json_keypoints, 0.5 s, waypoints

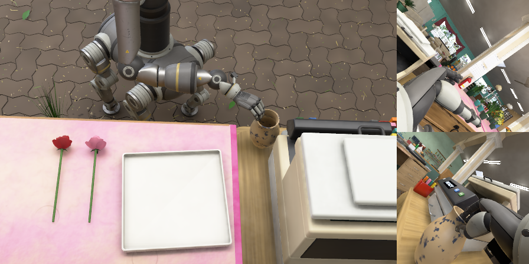R 689 -63 170, 58 13 -80, 78 18 60, 1, tips 14 33 104, 19 49 105, 3 45 105, -11 51 102, -23 54 91. L 477 33 595, -42 -89 17, -91 42 -3, 81, tips 13 10 103, 18 -89 104, 3 -89 105, -11 -90 102, -24 -88 86. Camera 1133 -938 1554, -33 41 -85, 70 71 6
{"right": {"points": [619.5, -78.7, 266.4, 681.3, -64.7, 164.0, 697.5, -60.9, 176.4], "thumb": [13.7, 33.5, 103.8], "index": [18.8, 48.5, 105.2], "middle": [3.1, 45.0, 105.3], "ring": [-10.7, 50.8, 102.4], "little": [-22.9, 54.2, 91.3]}, "left": {"points": [527.0, 139.7, 573.9, 431.2, 53.7, 593.1, 522.5, 11.6, 596.3], "thumb": [12.6, 10.3, 103.3], "index": [17.8, -89.0, 104.3], "middle": [3.3, -89.5, 105.3], "ring": [-10.6, -90.1, 102.1], "little": [-23.6, -87.9, 85.7]}}

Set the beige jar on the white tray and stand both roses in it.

{"right": {"points": [616.9, -79.1, 294.0, 680.3, -64.9, 192.6, 695.7, -61.2, 204.8], "thumb": [16.7, 64.5, 85.8], "index": [16.5, 30.4, 96.6], "middle": [4.1, 34.7, 99.4], "ring": [-9.7, 43.9, 99.5], "little": [-22.9, 53.5, 91.3]}, "left": {"points": [526.9, 139.7, 573.7, 431.1, 53.7, 593.0, 522.4, 11.6, 596.1]}}
